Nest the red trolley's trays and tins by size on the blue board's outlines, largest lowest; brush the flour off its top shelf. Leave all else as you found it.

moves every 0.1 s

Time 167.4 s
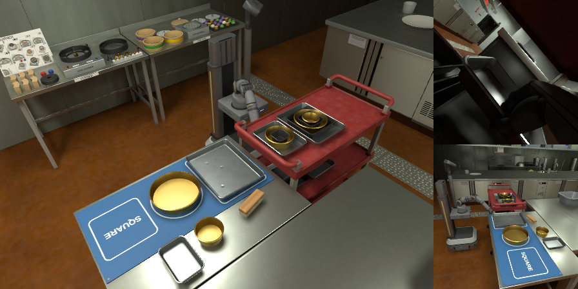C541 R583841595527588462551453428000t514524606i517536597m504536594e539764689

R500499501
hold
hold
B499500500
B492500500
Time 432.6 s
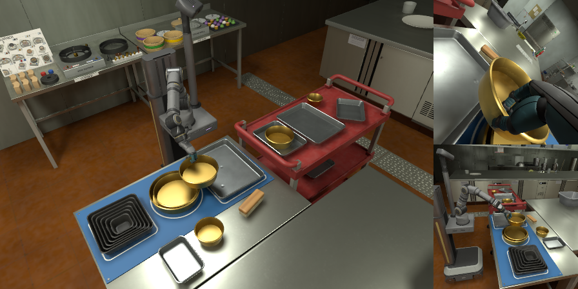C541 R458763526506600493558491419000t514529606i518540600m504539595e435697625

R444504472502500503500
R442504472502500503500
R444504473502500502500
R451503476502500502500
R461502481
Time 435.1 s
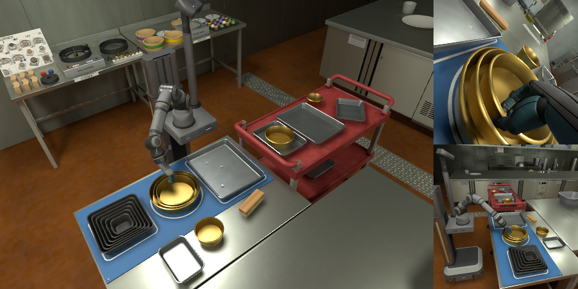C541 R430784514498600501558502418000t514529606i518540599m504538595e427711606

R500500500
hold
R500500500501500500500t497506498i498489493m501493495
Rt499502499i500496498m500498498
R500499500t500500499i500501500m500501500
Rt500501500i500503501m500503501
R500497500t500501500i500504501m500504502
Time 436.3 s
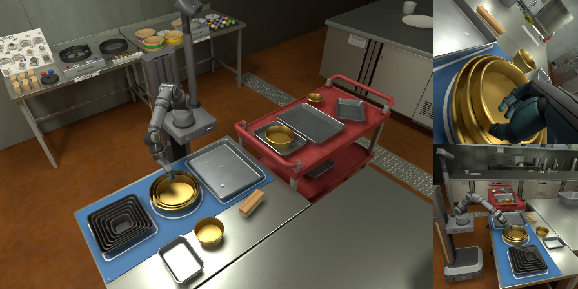C541 R430777514498600501558502418019t513520604i518553603m503550601e428709608

R498441504499500499500i500504502m500506504
R498433507m500504502
R498430508t500501500
R498437508500500499500
R498448506500500499500i500501500m500501501
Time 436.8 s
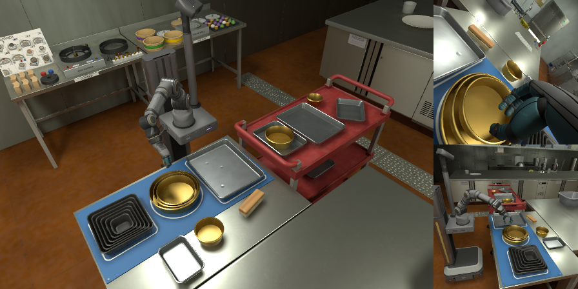C541 R429752517499600500558501418024t513520604i518557605m503557605e428705613

R498467504
R499481502
hold
hold
hold
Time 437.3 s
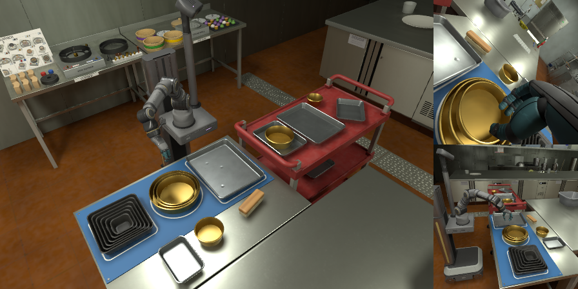C541 R429745518499600500558501418024t513521604i518558605m503558605e428704613

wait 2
B500504500
B499510500
B498518500
B497525500
B496532500
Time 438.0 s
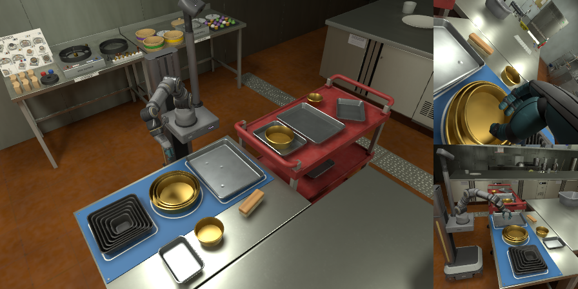C541 R433745521499600500558501418024t513521604i518558605m503558605e433705617

B495539500
B495545500
B494551500
B494557500
B493563500
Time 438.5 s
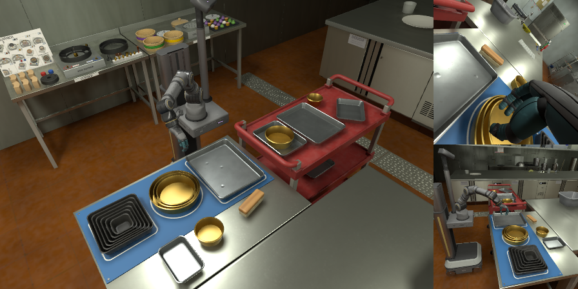C541 R450745537499600500558501418024t513521604i518558605m503558605e450704633

B493567499
B492571499
B491574500
B491576500
B491578500
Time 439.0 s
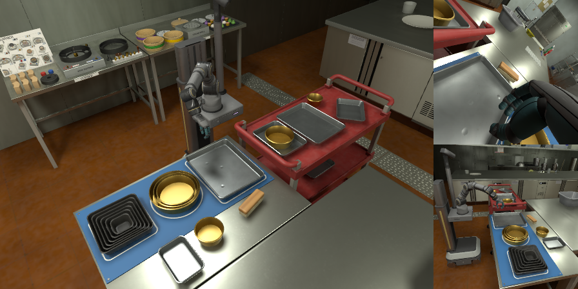C541 R477745560499600500558501418024t513521604i518558605m503558605e476704656

B491579500
B491580500
B491579500
B491578500
B491576500
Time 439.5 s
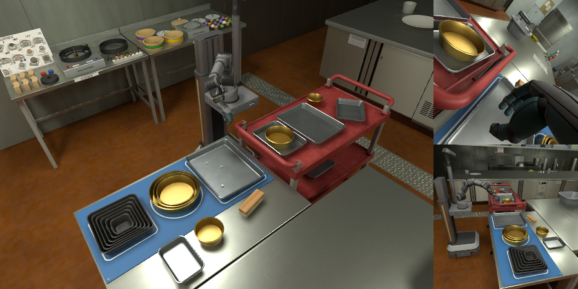C541 R507745586499600500558501418024t513521604i518558605m503558605e506704682

B491574499
B492571499
B492567500
B493562500
B494556500
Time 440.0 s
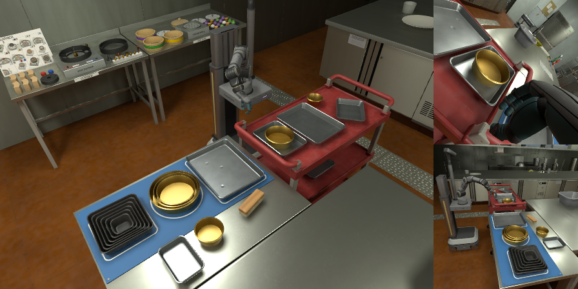C541 R533745610499600500558501418024t513521604i518558605m503558605e532704705

B495551500
B495545500
B495539500
B496531500
B497524500
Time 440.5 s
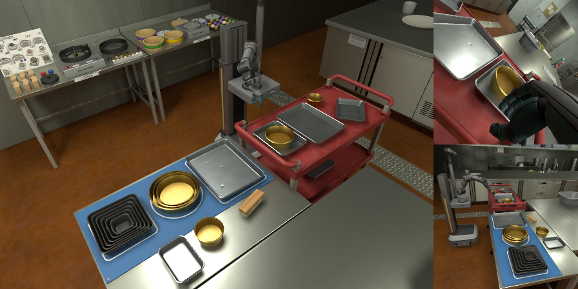C541 R549745624499600500557501418024t513521604i518558605m503558605e548704719

B498517500
B499510500
hold
hold
hold
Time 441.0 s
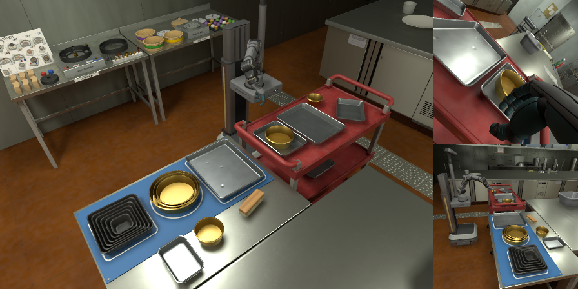C541 R552745627499600500557501418024t513521604i518558605m503558605e552704722

R500500500
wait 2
R509503503
R520507507499500499500
R537512514498500499500
R550517519497500498500
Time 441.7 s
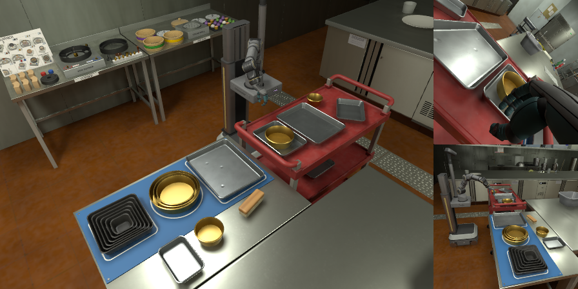C541 R556747628500600500558500418024t513521604i518558605m503558605e553703725

R558520522497499498500
R563522524497499497500
R565523525497499497500
R565523526
R565523526497499498500
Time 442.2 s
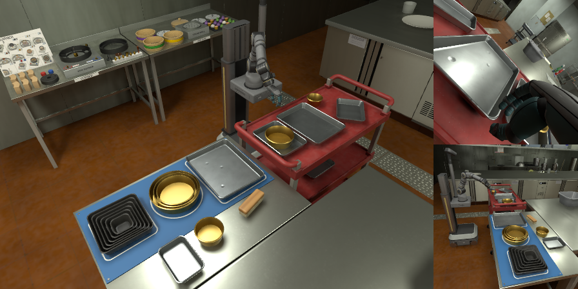C541 R579755636503600495558495419024t513521604i518558605m503558605e559697734

R563522524497499498500
R555519521
R544515517498500498500
R529510511
hold
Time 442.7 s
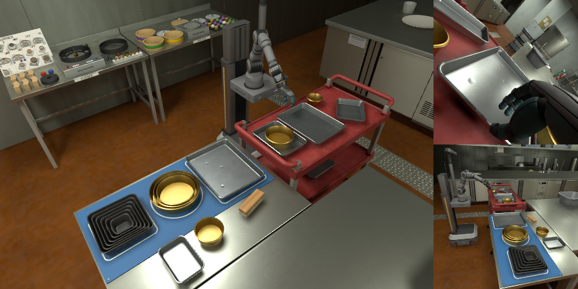C541 R599762643505600492558491419024t513521604i518558605m503558605e563695739

hold
hold
hold
hold
R501508498
R502515497500500499500
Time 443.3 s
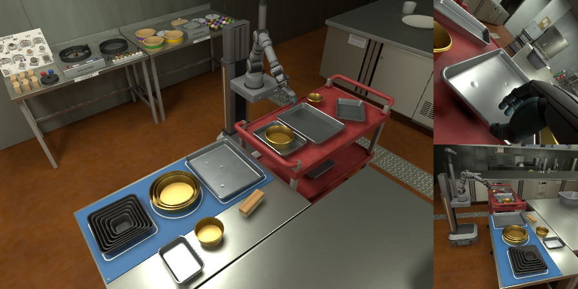C541 R601763643505600492558490419024t513521604i518558605m503558605e563695739

R502522497
R502524497
R502524497
R503522497
R503521496
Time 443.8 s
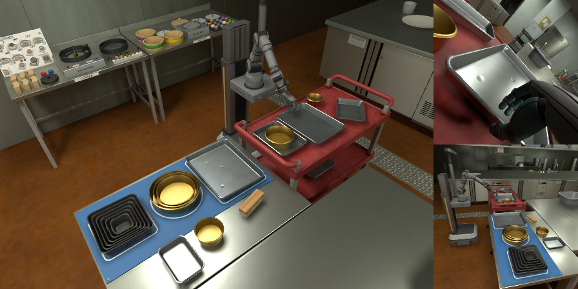C541 R602772642506599492558490419024t513521604i518558605m503558605e563697735

R502519496
R502513497
R501508498
hold
hold
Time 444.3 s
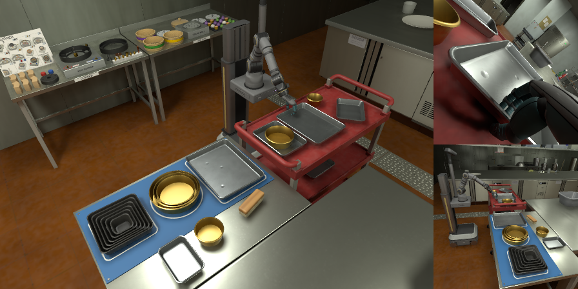C541 R603776641506599492558490419024t513521604i518558605m503558605e563698732

hold
Rt500506500i499494500m500495500
Rt500511500i500487496m501487495
Rt501511500i500487496
Rt501511499i500487495m501488494
Ri499488494m500489493
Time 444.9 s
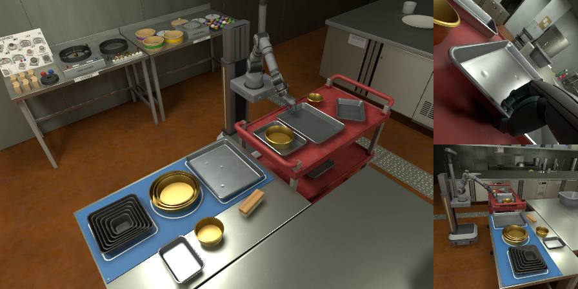C541 R603776641506599492558490419004t513530604i518546602m504546601e563698732

Rt501511498i499489494m500490493
Rt501515496i499489493m501489492
Rt501517495i498489493m501490492
Rt501521493
Rt501522492
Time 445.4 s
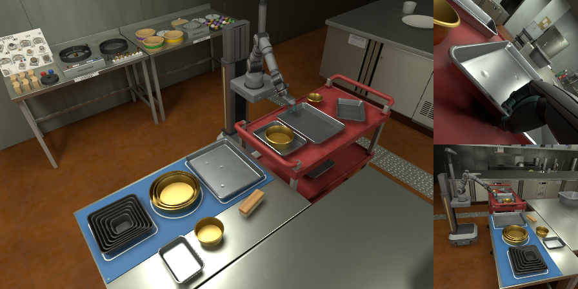C541 R603776641507599492558489419000t513531605i518541600m504541598e563698732

hold
hold
R500491500498501499500
R499481500496501497500
R499468501492500494500
R498457501491500493500
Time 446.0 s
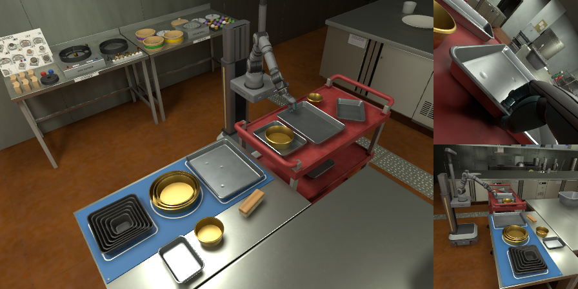C541 R603773641508599489557486419000t513531605i518541600m504541598e562697734

R498446502491500493500
R498437501493500495500
R499431501495500496500
R499427500496500497500
R500425500497500497500
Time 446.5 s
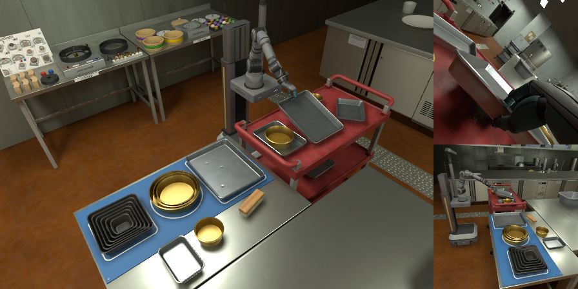C541 R602753641515597480556475421000t513530606i519542600m504542599e561693744

R499425500497500498500
R499424500497500498500
R499425501496500498500
R500424500496500497500
R500424501496500497500
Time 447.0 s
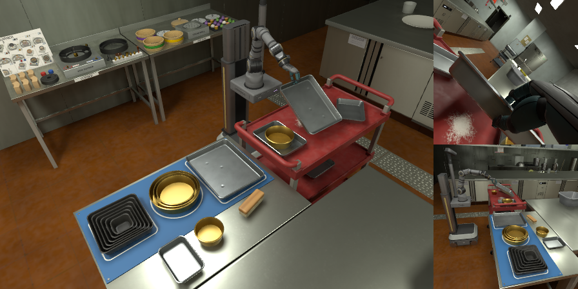C541 R602722641517596476556471422002t514530606i519544602m504544600e560692747

R499427500497500497500
R499430500497501497500i498490494
R499441500497501498500t500516495i498490495m500490492
R500453500497500498500
R500470500
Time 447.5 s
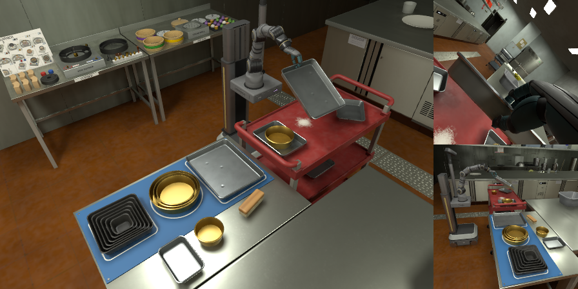C541 R602698641519595474555468423003t513529606i520545602m505544601e561694742

hold
hold
hold
hold
hold
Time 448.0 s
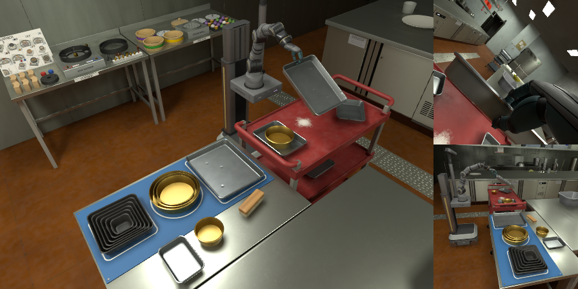C541 R602695641520594473555467423003t513529606i520545602m505545601e562694740

R499498500498500499500 B500498500
B500491500
R499498499 B501480501
R498499498498500498500 B502468501
B502458501
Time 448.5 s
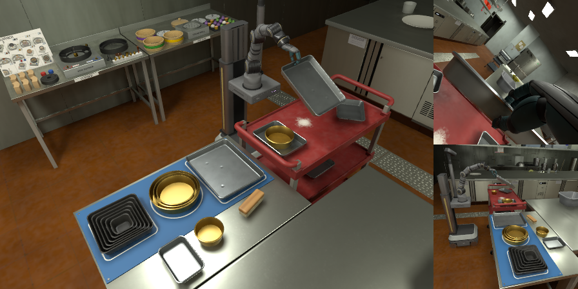C541 R599694639520594472555466424003t513529606i520544602m505545601e556694737

B502449501
B503441502
B503434502
B503429502
B503427502
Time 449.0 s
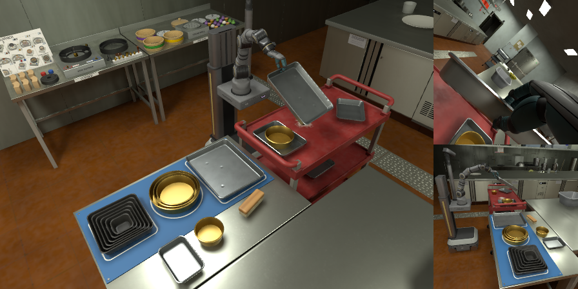C541 R575695620520594472555465424003t512529606i520544602m505546601e533694719

B504426502
B504426502
B503428502
B503433502
B503439502
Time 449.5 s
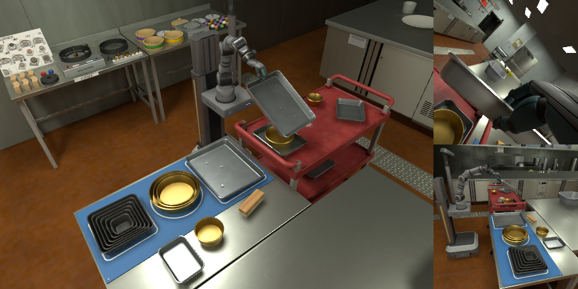C541 R547695598521594472556465425003t512529606i520544602m505545601e505694697

B503446501
B502455501
B501465501
B501476501
B501487500
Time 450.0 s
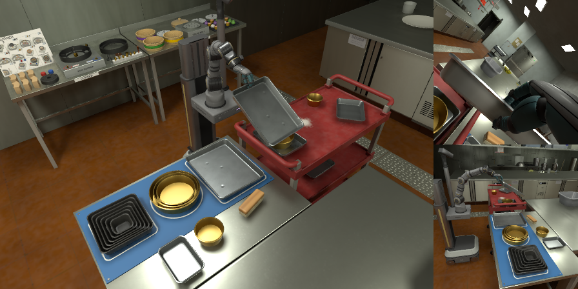C541 R531695585521594472556465425003t512529606i520544602m505545601e489694684

hold
hold
hold
hold
R498499499
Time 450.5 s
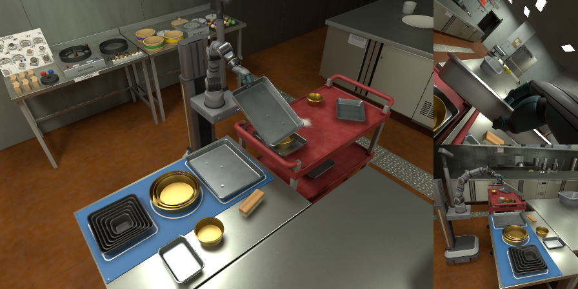C541 R531695584521594472556465425003t512529606i520544602m505546601e488694684

R490501497499501499500
R478503493
R461507488500503499500
R447510483501503500500
R437512480501504500500
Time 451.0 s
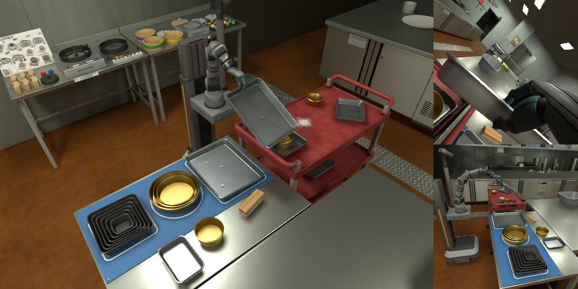C541 R522697582520594472555466424003t512529606i520544602m506546601e486694684

R432513478501504500500
R430513478501505500500
R430513478501505500500
R430514478501505500500
R431515479501505500500
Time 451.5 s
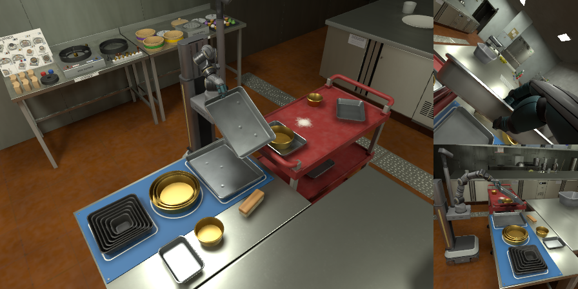C541 R499701576518595474551468420003t512529606i520544602m506546601e481696678

R438524481501504500500
R448536484
R466551490500502500500
R482560496
R495557500
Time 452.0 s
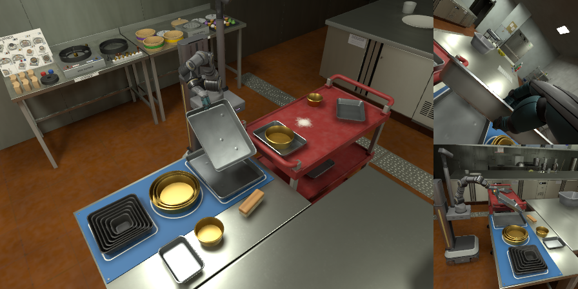C541 R478714570516595475548470417003t512529606i520544602m505545601e476698675

R500548502
R501532501
R501517501
hold
hold
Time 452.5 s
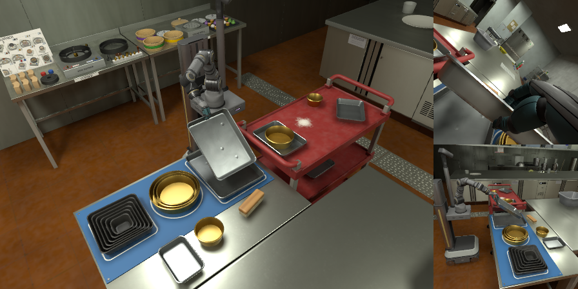C541 R478729570516596475547471417003t512529606i520544602m505546601e476697677

hold
hold
hold
hold
R501498499
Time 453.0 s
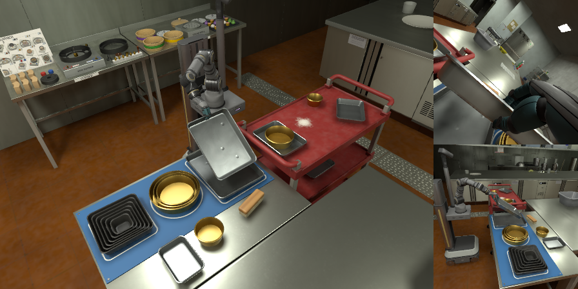C541 R478729570516596475547471417003t512529606i520544602m505546601e476697677

hold
hold
R501498500
hold
hold
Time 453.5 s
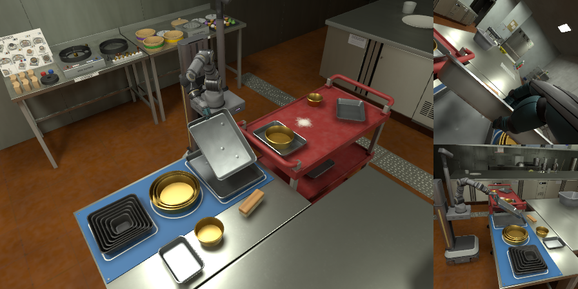C541 R478729570516596475547471417003t512529606i520544602m505546601e476697677

R500508500499501499500
R500518499499502498500
R500528499
R500532499
R500533500
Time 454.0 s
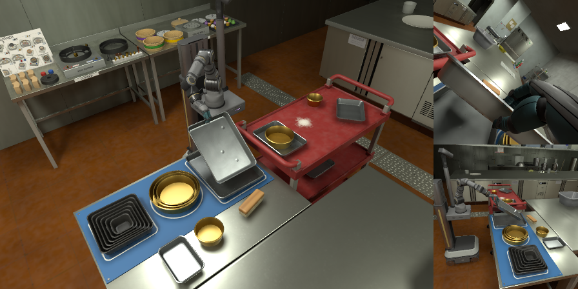C541 R478734570516595475546470416003t512529606i520544602m505546601e476697678

R500533500500500500500
R499535502502500501500
R497538503504499503500
R496542505507499505500
R496545505509498506500
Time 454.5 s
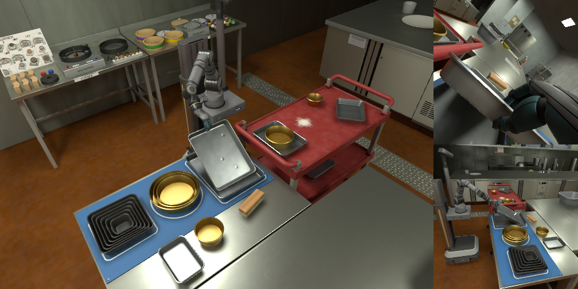C541 R477749571514597479547474415003t512529606i519543602m505545601e476698676

R497547504510497508500
R498549503511496508500
R500549500511494508500m499491493
R501549498511493508500
R502545497509493507500
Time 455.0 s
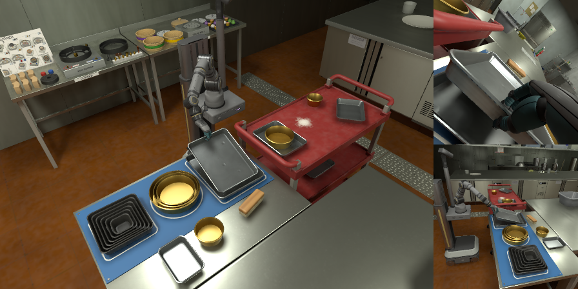C541 R476768572506600493553491416000t512529606i519541600m504542598e475702669

R503539497506494506500
R503532497504494504500
R502527498502495503500
R501524498502495502500
R501522499502496502500m500493495
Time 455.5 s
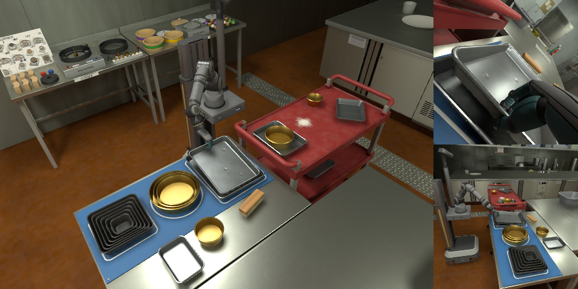C541 R477780571501600499560499420000t513530606i519541600m504541597e475707662

R501522499502496502500i498493496m500492494
R501520499502496502500
R501515499502497502500t500517495
hold
Rm500493495
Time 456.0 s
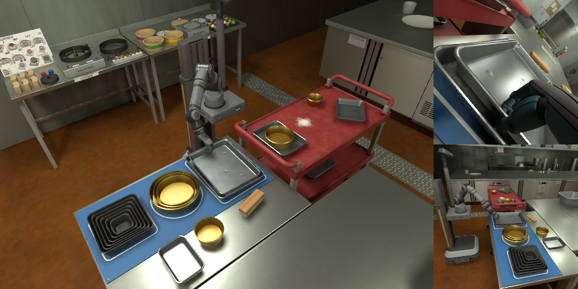C541 R477787571500600500563500422000t513528606i517541600m504541597e474710660

hold
hold
hold
Rt500513496i500494497m500494496
Rt500504499i500498499m500498499
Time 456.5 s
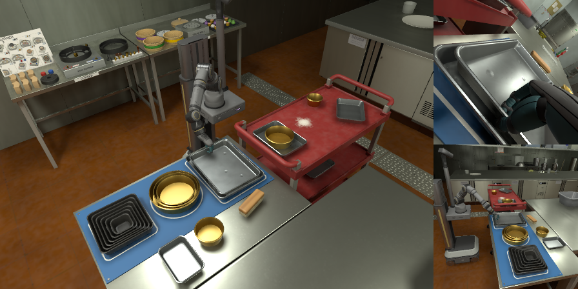C541 R477787571499600501563501423001t513528606i517542600m505542597e474710659

R500499500t500499500i500501500m499500500
R500497500t500499500m498501500
R500489500t500498500i500502500m500502500
R500479500t500498500i500502500m500503500
R500467500500500500500t500494499i500507501m500507502
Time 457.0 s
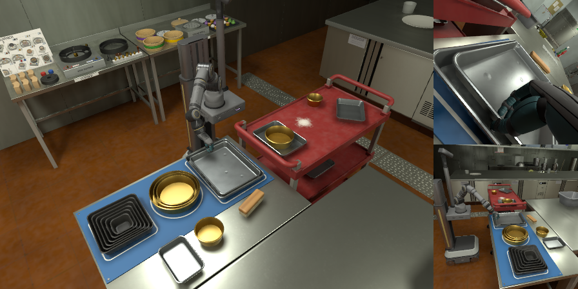C541 R477785571499600502563502423007t513525606i517544601m504544597e474709660

R500459500t500492498i500512503m500511505
R499446502499501499500t500494498i500511504m500511507
R498436504499503499500t500498499i501507503
R497427505499504499500t500501500m500504504
R496425505499505499500t500502500
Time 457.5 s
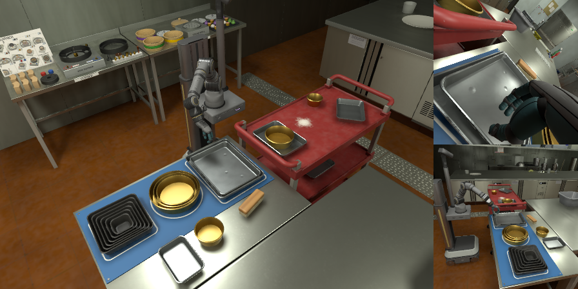C541 R476763572500600500561500421025t513519605i518557605m504557605e476704665

R497432504m500501501
R497444504500503500500
R498463503500502500500i500501501
hold
hold
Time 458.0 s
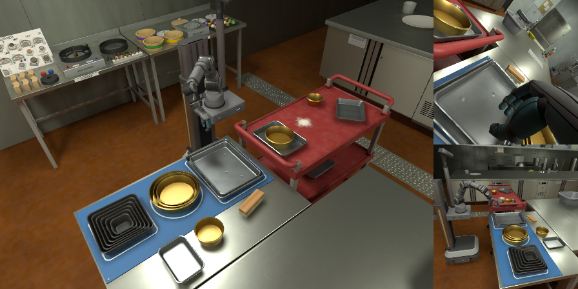C541 R475746573500600500559500419025t513520604i518558606m504557605e477702668

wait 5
R500501499
hold
hold
hold
hold
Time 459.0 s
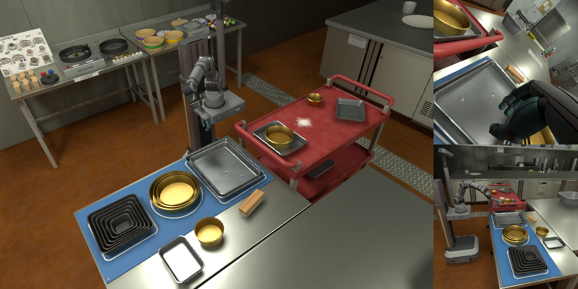C541 R475746573500600500558500419025t513520604i518558606m504557605e477702668

B500502500
B501506500
B501514500
B502522500
B502530500
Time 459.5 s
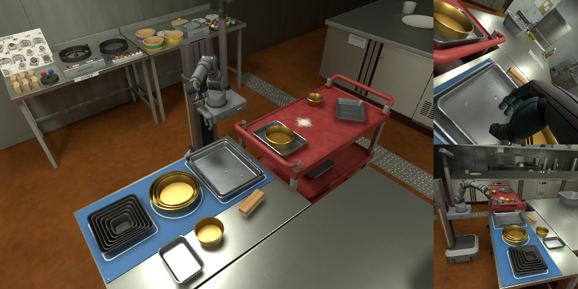C541 R480746576500600500558500419025t513520604i518558606m504557605e481702671

B503537500
B504544500
B505551500
B505557500
B505562500
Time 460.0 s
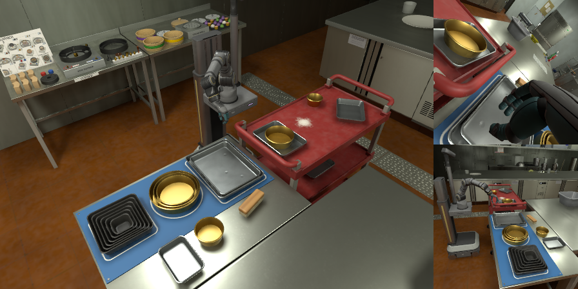C541 R501746588500600500558500419025t513520604i518558606m504557605e500702682

B505566500
B506570500
B506574500
B507577500
B507578500
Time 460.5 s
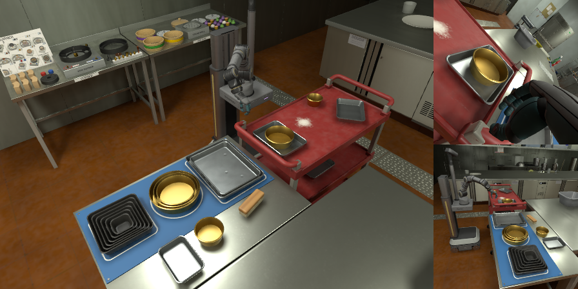C541 R532746607500600500558500419025t513520604i518558606m504557605e530702700

B507579500
B506579500
B506579500
B506577500
B507574500
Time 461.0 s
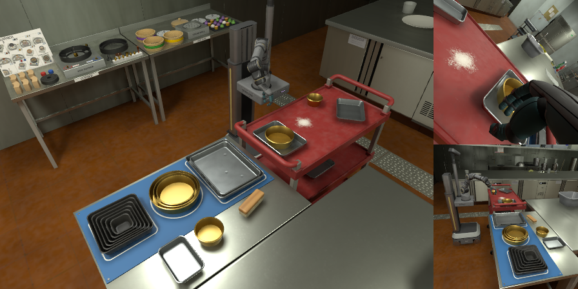C541 R562746625500600500558500419025t513520604i518558606m504557605e564702721

B506571500
B506568500
B505563500
B505558500
B504552500
